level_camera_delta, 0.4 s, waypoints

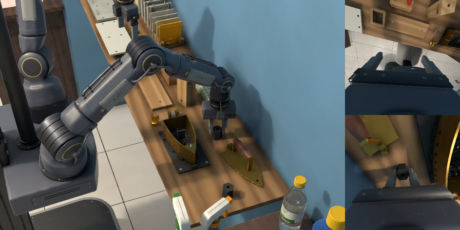R 149 1162 1239, -1 100 0, -100 0 -5, 32. L -169 915 1499, 0 100 0, 48 0 -88, 110. Base. Camera 2018, -1 66 75, 100 1 0

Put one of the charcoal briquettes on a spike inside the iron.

R479433501500495500468 L500500500 B500500500
